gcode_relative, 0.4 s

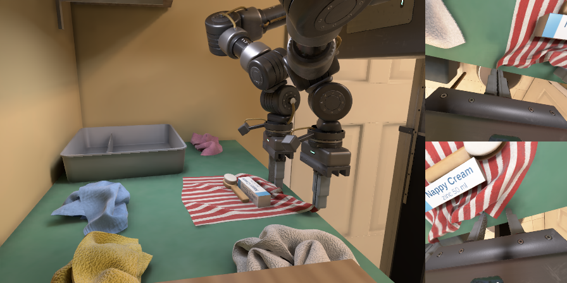R 335 -41 16, 0 0 -100, -8 -100 0, 42. L 303 123 30, 0 0 -100, 1 -100 0, 2. Base. Camera 623 668 301, -17 -96 -24, -99 17 0

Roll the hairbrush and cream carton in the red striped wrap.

T1 G91 G1 X0.2 Y0.1 Z-5.0
T2 G91 G1 X0.0 Y0.0 Z0.0 A0.0 B0.0 C0.0 S3.5
